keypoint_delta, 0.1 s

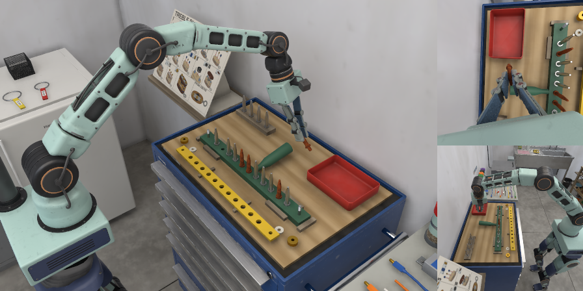R 196 768 996, 30 94 -18, -61 4 -79, 11. Base. Camera 905, -4 63 78, 100 6 0

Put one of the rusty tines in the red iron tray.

R538521478517487473531485489 B500500500
